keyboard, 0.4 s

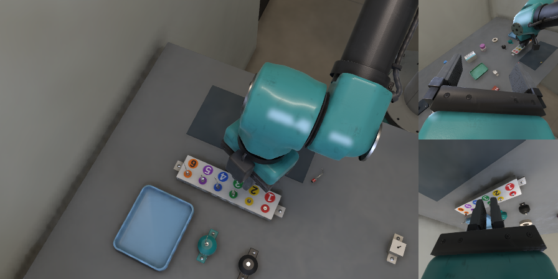R 27 599 194, -16 98 -11, 67 2 -74, 12. L 374 363 175, -85 24 -47, -35 42 84, 94. Camera 656, -5 92 39, 100 6 0

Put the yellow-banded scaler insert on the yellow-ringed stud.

R> d18 r19 w26 i16 q18 j5
